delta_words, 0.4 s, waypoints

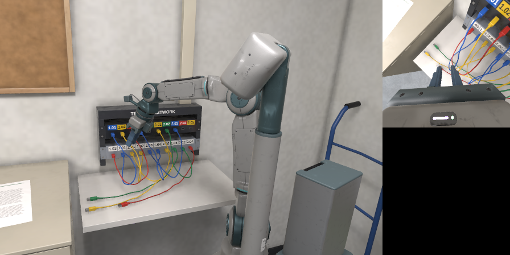R -211 404 1079, -41 90 15, 33 -1 94, 22. Base. Camera 660, 2 30 96, 100 -5 0

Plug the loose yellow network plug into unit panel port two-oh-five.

R left 67 down 40 near 89 tipnear 1 ccw 21 B500500500
